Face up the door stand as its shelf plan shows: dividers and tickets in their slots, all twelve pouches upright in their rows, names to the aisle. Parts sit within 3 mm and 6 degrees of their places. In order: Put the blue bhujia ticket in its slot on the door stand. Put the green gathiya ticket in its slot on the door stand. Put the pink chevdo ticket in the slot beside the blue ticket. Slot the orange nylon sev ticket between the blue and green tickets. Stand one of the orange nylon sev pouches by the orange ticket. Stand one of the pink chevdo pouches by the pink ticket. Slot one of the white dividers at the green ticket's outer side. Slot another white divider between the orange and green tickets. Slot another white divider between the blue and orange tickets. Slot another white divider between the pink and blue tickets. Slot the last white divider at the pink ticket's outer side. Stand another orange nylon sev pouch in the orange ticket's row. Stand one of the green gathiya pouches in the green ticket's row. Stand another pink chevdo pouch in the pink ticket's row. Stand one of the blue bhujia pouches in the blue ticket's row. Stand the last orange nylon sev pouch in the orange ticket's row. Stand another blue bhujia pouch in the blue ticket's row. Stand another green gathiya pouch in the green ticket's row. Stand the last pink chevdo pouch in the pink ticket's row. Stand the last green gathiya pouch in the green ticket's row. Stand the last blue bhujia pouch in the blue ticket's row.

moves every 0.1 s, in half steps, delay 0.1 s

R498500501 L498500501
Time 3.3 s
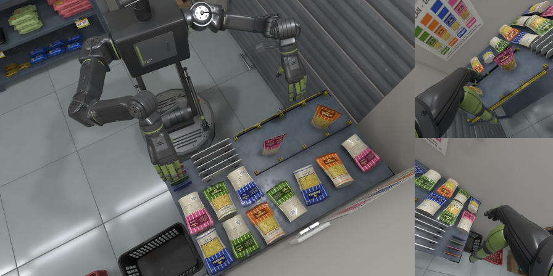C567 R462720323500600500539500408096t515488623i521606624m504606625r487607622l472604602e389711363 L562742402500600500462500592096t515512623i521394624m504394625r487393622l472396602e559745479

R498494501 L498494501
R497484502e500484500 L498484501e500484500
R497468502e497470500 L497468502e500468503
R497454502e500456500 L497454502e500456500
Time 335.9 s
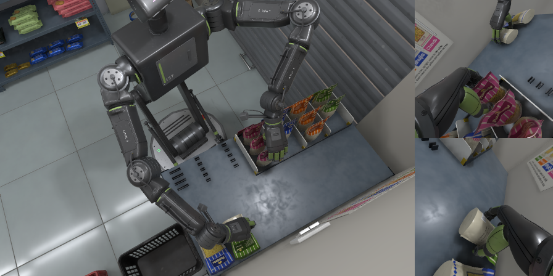C567 R517788274508598484589500545073t515503625i524591625m506591625r490541566l478539560e437731316 L546767347499600501479499598046t514485623i520421625m504426625r487423622l472421609e570685433

Rt500501500i500499500m500499500 Lt501497501
Rt500506500i500498500m500497499r500500499l501500499
Ri500498500m500497500r500500497l501500497
R498490501 L500488503
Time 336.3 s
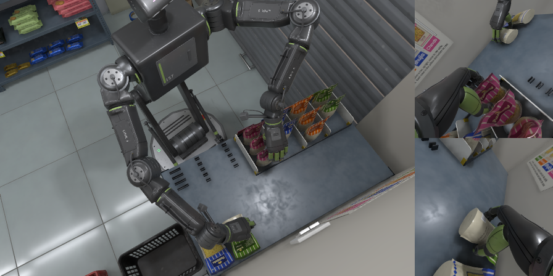C567 R517788274508598484589500545067t515506624i524589625m506588625r490541565l479539559e437731316 L546767347499600501479499598046t515483624i521423625m504423625r487422622l472420609e570685433

R498472501t500505500i500497500m500497500r500500497l500500497 L500470503
R499456506499498498500l500501498 L498450501
R499452508496496498500t500503500 L498434501
R502450520492492496500i500498500m500498500e471484486 L498426501e491456518
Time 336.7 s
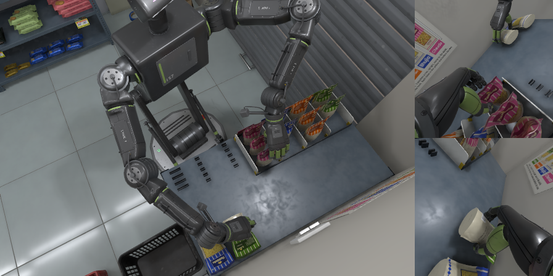C567 R517781274509598484589500546061t515510624i524586625m506586625r490541562l479540556e435729315 L546760347499600501479499598045t515483625i521423625m504423625r487422622l472420609e570681435

R504448537487484492500t500501500r500500501l500500501 L498424504500502500500e489456520
R505444560479474488500 L496418508497512500500e492462530
R506440579473464482500r500500502l500499502 L493414515497526500500
R507436590471460476500 L492412523496536501500
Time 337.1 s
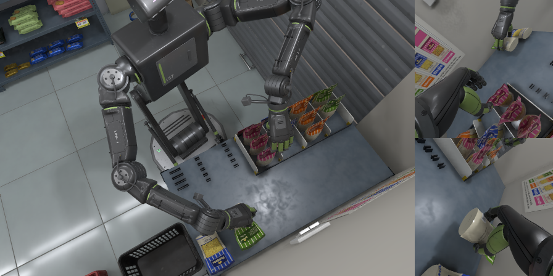C567 R519770283519594473581500559061t515509624i524586625m506585625r490541563l478540556e426728312 L545742348500600500485500599045t515483625i521423625m504423625r487422622l472420609e568672440

R509438594471458472500 L491416526494540499500
R509440594473456468500 L491422526494544499500
R510442591475456468500r500500501l501500501 L489426527494546502500
R510446588477456467500 L488426528494550502500
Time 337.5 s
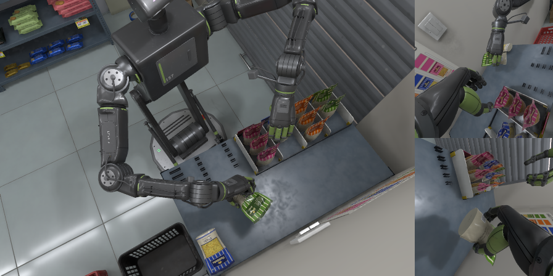C567 R522756302548580464559501581061t515509624i524586625m506585625r490541564l478539558e415729311 L543724353499600495516505599045t515483625i521423625m504423625r487422622l472420609e569672451

R510448588480456465500 L487426531494554502500e507514517
R509448586484456463500 L487424534494558502500e505510507
R508452585487456460500 L487426534493560505500e504510495
R510454584491456460500 L487430534493560505500
